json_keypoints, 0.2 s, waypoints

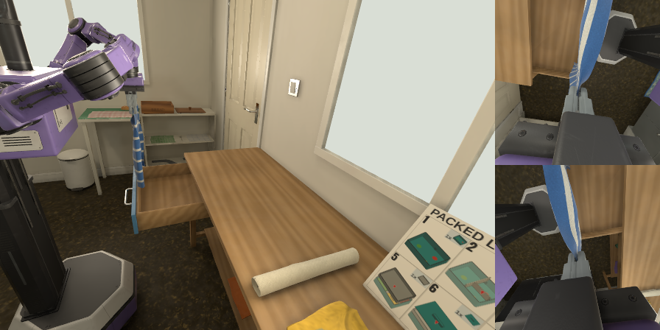R 362 -55 1144, 0 0 -100, 100 -1 0, 4. L 363 124 1143, 0 0 -100, -100 1 0, 5. Base. Camera 394 -1015 1357, 40 81 -43, 91 -41 9
{"right": {"points": [362.6, -54.8, 1263.8, 350.5, -54.6, 1143.8, 374.3, -54.8, 1143.8]}, "left": {"points": [363.7, 123.5, 1262.7, 350.4, 123.7, 1142.7, 375.9, 123.5, 1142.6]}, "base": [0.0, 0.0, 0.000]}

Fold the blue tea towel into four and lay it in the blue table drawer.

{"right": {"points": [360.8, -54.8, 1264.4, 347.8, -54.6, 1144.4, 373.7, -54.8, 1144.4]}, "left": {"points": [362.2, 123.3, 1263.3, 349.6, 123.7, 1143.3, 373.9, 123.4, 1143.2]}}
